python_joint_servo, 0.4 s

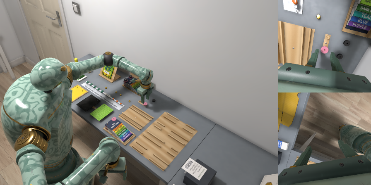R joints 126 65 -100 118 -117 116 -77, 454 -304 159, 0 -1 -100, -100 -1 0, 88. L joints 99 47 -87 84 121 -108 33, 587 300 51, 0 1 -100, 63 78 0, 38. Torso joints 211. Base. Camera 580 -791 1096, -2 74 -67, 100 3 0
right.servo_j([2.193, 1.136, -1.744, 2.057, -2.036, 2.031, -1.343])
right.gripper.move(0.088)
left.servo_j([1.731, 0.821, -1.521, 1.473, 2.117, -1.891, 0.574])
left.gripper.move(0.038)
torso.move(0.211)
base.move(0.000, 0.000, 0.000)

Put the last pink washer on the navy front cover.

left.servo_j([1.723, 0.822, -1.520, 1.478, 2.101, -1.879, 0.572])
base.move(0.000, 0.000, -0.001)
